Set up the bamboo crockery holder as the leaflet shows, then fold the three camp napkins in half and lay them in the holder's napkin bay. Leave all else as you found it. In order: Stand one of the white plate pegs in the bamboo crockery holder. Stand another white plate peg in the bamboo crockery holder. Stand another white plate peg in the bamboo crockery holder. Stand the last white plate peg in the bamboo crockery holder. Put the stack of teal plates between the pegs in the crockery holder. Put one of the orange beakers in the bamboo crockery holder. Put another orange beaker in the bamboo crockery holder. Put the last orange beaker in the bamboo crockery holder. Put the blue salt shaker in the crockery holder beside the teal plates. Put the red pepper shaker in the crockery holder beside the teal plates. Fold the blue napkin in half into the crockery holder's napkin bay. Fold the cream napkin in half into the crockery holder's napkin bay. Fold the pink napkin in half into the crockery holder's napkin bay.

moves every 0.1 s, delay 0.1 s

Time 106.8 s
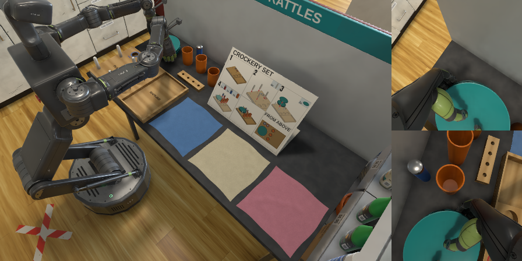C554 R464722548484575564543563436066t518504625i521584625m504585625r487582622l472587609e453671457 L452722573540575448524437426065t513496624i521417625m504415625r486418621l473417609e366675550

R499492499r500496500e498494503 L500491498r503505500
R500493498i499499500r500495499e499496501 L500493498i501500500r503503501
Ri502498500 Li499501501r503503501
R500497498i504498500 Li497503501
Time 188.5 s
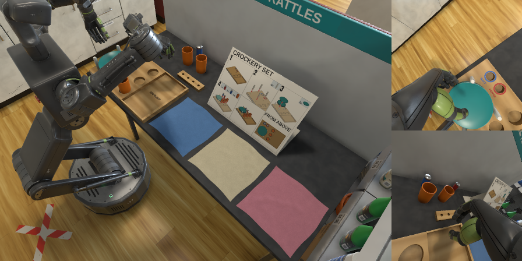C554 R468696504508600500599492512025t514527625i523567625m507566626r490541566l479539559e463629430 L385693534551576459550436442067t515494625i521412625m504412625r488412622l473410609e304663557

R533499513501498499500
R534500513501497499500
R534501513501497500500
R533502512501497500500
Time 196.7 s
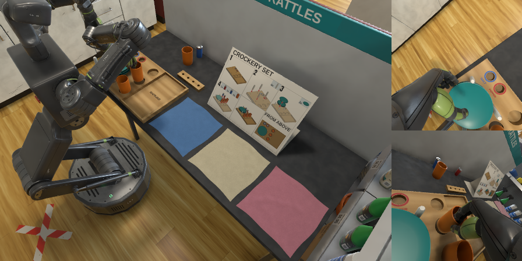C554 R421705492511599498599490506000t516540625i524554626m507554626r490543556l478542551e449634452 L385693534551576459550436442067t515494625i521412625m504412625r488412622l473410609e305663557

R501503498499500498500e502511505
R500503498e503511504
R500504499e503511503
R500504499e504512502
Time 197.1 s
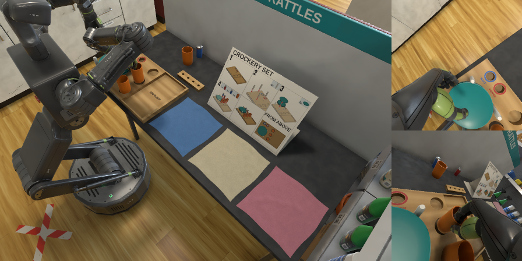C554 R421707492512599497599488506000t516540625i524554626m507554626r490543556l478542551e451638453 L385693534551576459550436442067t515494625i521412625m504412625r488412622l473410609e305663557

R500503498e503510502
R500503498
R500503499
R500504499e501509502
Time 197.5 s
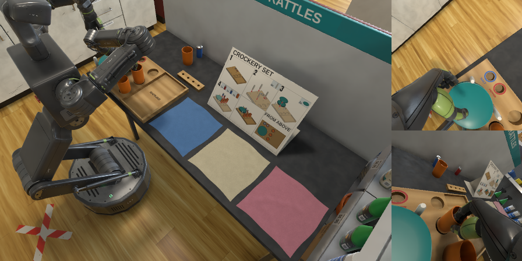C554 R421709492512599498599488506000t516540625i524554626m507554626r490543556l478542551e451641454 L385693534551576459550436442067t515494625i521412625m504412625r488412622l473410609e305663557

R500504498e502510502
R500503498e502507501
R500503499e499503502
R500504499
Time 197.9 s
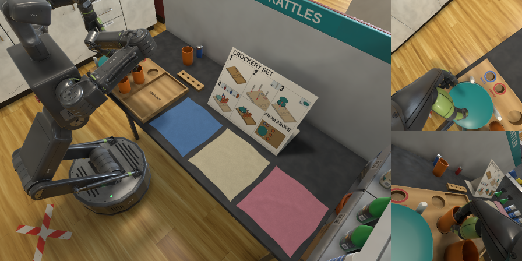C554 R421711492512599497599488506000t516540625i524554626m507554626r490543556l478542551e452645454 L385693534550576459550436442067t515494625i521412625m504412625r488412622l473410609e305663557

R500503499
R499503498
R499503498
R500502499
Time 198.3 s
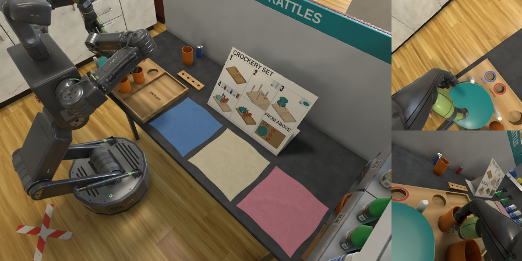C554 R421713492512599497599488506000t516540625i524554626m507554626r490543556l478542551e452646455 L385693534551576459550436442067t515494625i521412625m504412625r488412622l473410609e305663557

R500501499
hold
hold
hold
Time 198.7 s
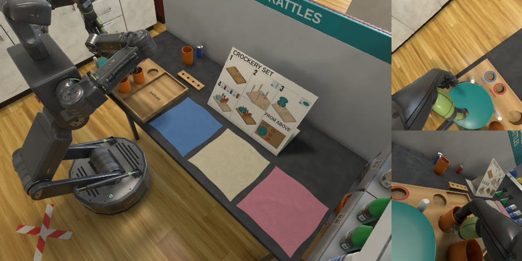C554 R421713492512599497599488506000t516539625i524554625m507554626r490543556l478542551e452646455 L385693534551576459550436442067t515494625i521412625m504412625r488412622l473410609e305663557

Rt500509497i499496498m499495498
Rt500499500i500499500m500499500
Rt500498500i500502500m500502500
Rt500496500i500504500m500504500
Rt500491499i500509499m500511499r500499502l500499501
Rt499490499i500511500m500511499r500500504l501497503
Rt499493499i500507500m500507499r500499505l501498505
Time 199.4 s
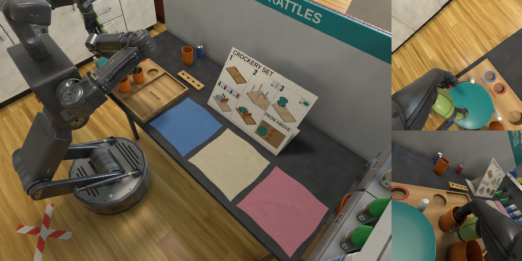C554 R421713492512599497599488506013t516533625i524560625m507562626r490543557l478541551e452646455 L385693534551576459550436442067t515494625i521412625m504412625r488412622l473410609e305663557

Rt499498500i500502500m499501500r500499503
Rr500497504l500500502
Rr500498504l500500502
hold
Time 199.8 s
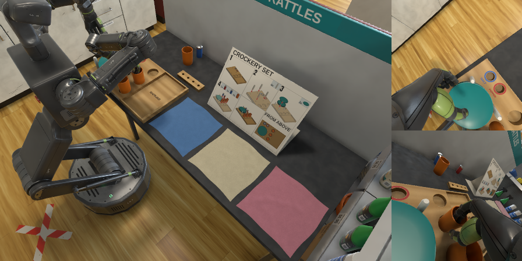C554 R421713492512599497599488506022t515528624i524565625m506565626r490540562l479539556e452646455 L385693534551576459550436442067t515494625i521412625m504412625r488412622l473410609e305663557

Rr500500502l500500502
Rr500500502l500500502
R500497499t500498500i500502500m500502500
R500494499l501500502
R501489499
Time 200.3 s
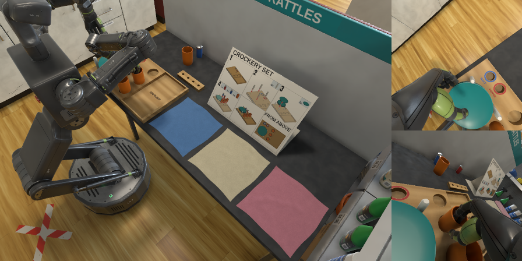C554 R421712492512599497599488506023t515528624i524566625m506566626r490540566l478539559e452645455 L385693534551576459550436442067t515494625i521412625m504412625r488412622l473410609e305663557

R501485499e498488497
R501480499e497478494
R501476499e494471492
R504474501e492467489
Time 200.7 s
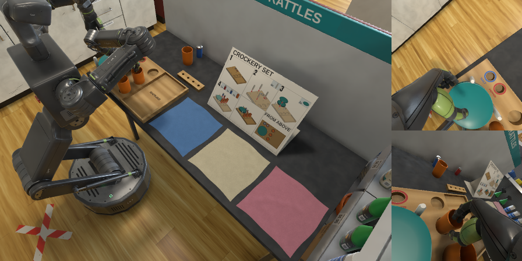C554 R422706492512599498599488506025t515527624i524567625m506567626r490540566l479539560e451637452 L385693534551576459550436442067t515494625i521412625m504412625r488412622l473410609e305663557

R511475506e493467486
R519479510500499501500e499479486
R525485515
R528492517501498501500
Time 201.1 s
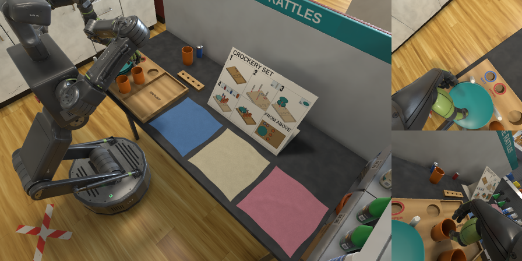C554 R427696496512599497599489507025t515527624i524567625m506567626r490540566l479539560e451628446 L385693534551576459550436442067t515494625i521412625m504412625r488412622l473410609e305663557

R528496518501497501500
R528498518501497501500
R528498518501497501500
R529499517501497500500
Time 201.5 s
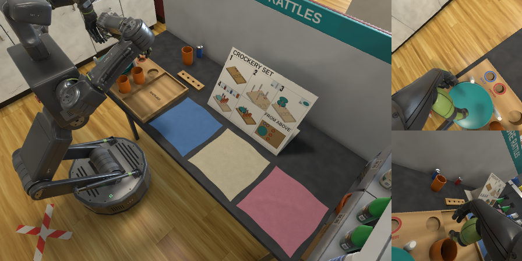C554 R439695504510600498599491511025t515527624i524567625m506567626r490540566l479539560e455630443 L385693534551576459550436442067t515494625i521412625m504412625r488412622l473410609e305663557

R529500517501498500500
R528500518501498501500
R528499518501498501500
R528499517501497501500
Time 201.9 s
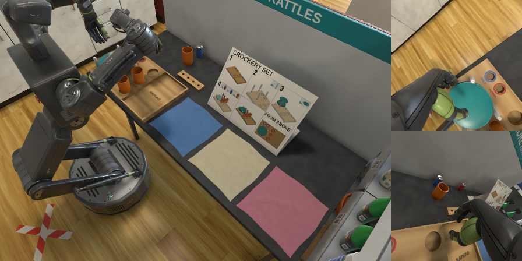C554 R451695513508600499599492514025t515527624i524567625m506567626r490540566l479539560e457633443 L385693534551576459550436442067t515494625i521412625m504412625r488412622l473410609e305663557

R528500517
R528500518501498500500
R528500519501497500500
R528501518501497501500
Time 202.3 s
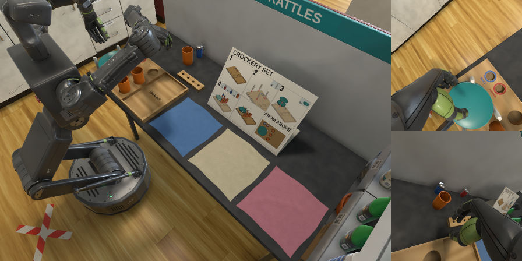C554 R463695521507600499598493517025t515527624i524567625m506567626r490540566l479539560e458637444 L385693534551576459550436442067t515494625i521412625m504412625r488412622l473410609e304663557

R529502517501497501500
R528503517502497501500
R527505517
R524510516501498500500
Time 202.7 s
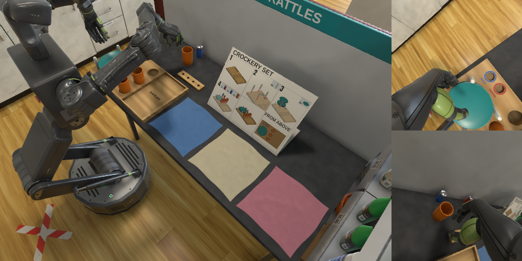C554 R474696529505600500598495521025t515527624i524567625m506567626r490540566l479539560e458640447 L385693534551576459550436442067t515494625i521412625m504412625r488412622l473410609e304663557

R520517513
R513523509
R506525503
R501523500
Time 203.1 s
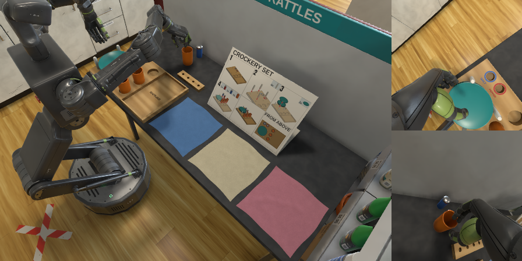C554 R483705536505600501597495523025t515527624i524567625m506567626r490540566l479539560e456649452 L385693534551576459550436442067t515494625i521412625m504412625r488412622l473410609e304663557

R500519499
R500514499
R501510499
R500507499
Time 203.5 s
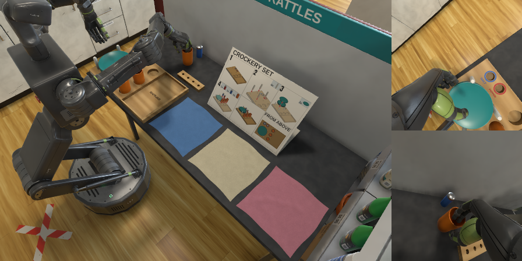C554 R483713536505600501597495523025t515527624i524567625m506567626r490540566l479539560e456653453 L385693534551576459550436442067t515494625i521412625m504412625r488412622l473410609e304663557

hold
hold
hold
hold
Rt500506500i500496500m500494500
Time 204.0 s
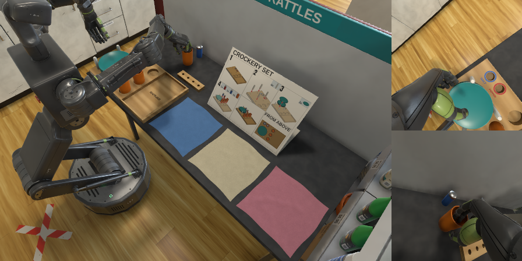C554 R483714536505600501597495523025t515527624i524567625m506567626r490540566l479539560e456653453 L385693534551576459550436442067t515494625i521412625m504412625r488412622l473410609e304663557

hold
Ri500496500m500494500
Rt500505500i500496500m500494500
Rt500504500i500496500m500494500
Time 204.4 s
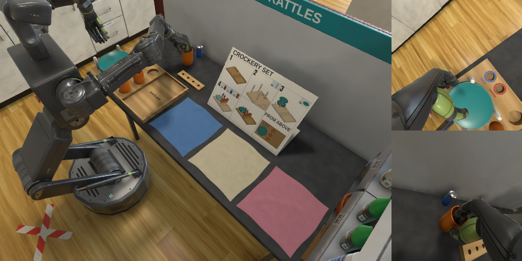C554 R483714536505600501597495523013t515533624i524562625m506560626r490540566l479539560e456653453 L385693534551576459550436442067t515494625i521412625m504412625r488412622l473410609e304663557

Rt500504500i500496500m500494499
Rt500505500i500496500m500494499
Rt500505500i500496500m500495500
Rt500500499i500495500m501500500
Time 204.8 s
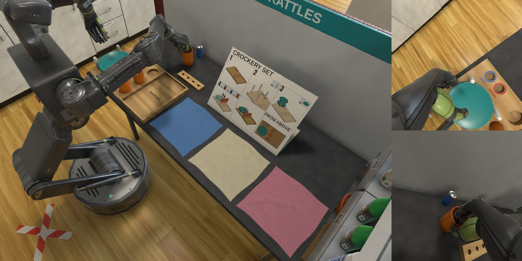C554 R483714536505600501597495523004t515537625i524558625m506554626r490540566l479539560e456653453 L385693534551576459550436442067t515494625i521412625m504412625r488412622l473410609e304663557

Rt500499499i500497500m500501499
Rt501508498i499498499m500496498r500500499l500500499
Rt502516495i499497498m499492497r500500497l500500497
hold
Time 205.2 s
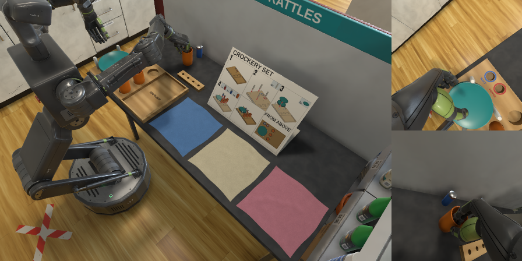C554 R483714536505600501597495523001t515538624i523555625m507554626r490540565l479539559e456653453 L385693534551576459550436442067t515494625i521412625m504412625r488412622l473410609e304663557

Rt501513496r500500497l501500497
Ri499496498m499492496r500500497l501501497
Rr500500497
Rr500500497l500500498
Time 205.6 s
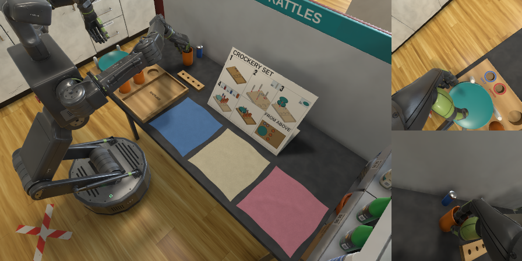C554 R483714536505600501597495523000t515539624i523555625m506554626r490540561l479540555e456653453 L385693534551576459550436442067t515494625i521412625m504412625r488412622l473410609e304663557

Rt501513495i499495499r500500497l500500498
R500496498t500514495l500500498
R500493498m499491496r500501498l500501498
R500489498i499495498
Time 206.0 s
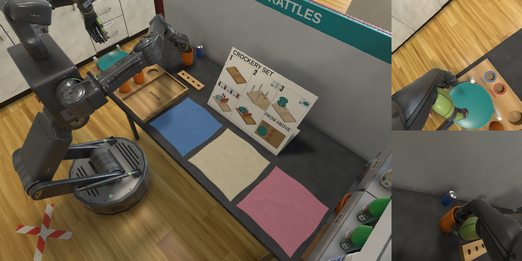C554 R483713536505600501597495523000t515539624i523556625m506554626r491540558l479540552e456653453 L385693534551576459550436442067t515494625i521412625m504412625r488412622l473410609e304663557

R499486498m499491495r499501498l500501499
R499483498r499501499l500501499
R498480497
R495478496m500491495r500502499
